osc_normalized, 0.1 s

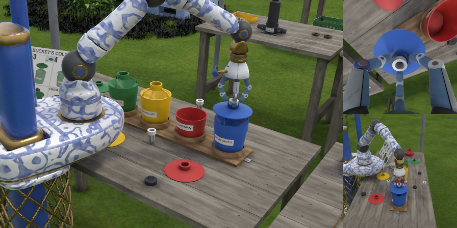R 523 -277 225, 0 0 -100, 70 71 0, 46, tips 0 -31 146, 27 16 146, -27 15 146. Base. Camera -604 -1228 875, 59 67 -44, 77 -64 4

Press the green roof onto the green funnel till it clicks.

[0.000, 0.000, 0.027, 0.000, 0.000, 0.000, 0.22, 0.000, -0.008, 0.000, 0.007, 0.005, 0.000, -0.008, 0.004, 0.000, 0.000, 0.000, 0.000]
